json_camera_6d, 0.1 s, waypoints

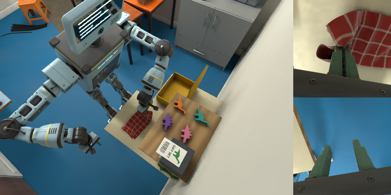R -312 312 1035, 18 55 82, -60 72 -35, 40. L -9 96 1197, 3 46 89, -67 66 -33, 3. Base. Camera 1936, -3 -46 -89
{"right": {"position": [-0.312, 0.312, 1.035], "rotation": [0.780, 0.425, -0.459, -0.599, 0.719, -0.353], "gripper": 0.040}, "left": {"position": [-0.009, 0.096, 1.197], "rotation": [0.739, 0.589, -0.328, -0.673, 0.664, -0.326], "gripper": 0.003}, "base": [0.000, 0.000, 0.000]}

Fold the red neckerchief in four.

{"right": {"position": [-0.312, 0.312, 1.035], "rotation": [0.777, 0.431, -0.459, -0.604, 0.716, -0.351], "gripper": 0.040}, "left": {"position": [-0.035, 0.107, 1.161], "rotation": [0.730, 0.597, -0.332, -0.683, 0.657, -0.319], "gripper": 0.005}, "base": [0.000, 0.000, 0.000]}
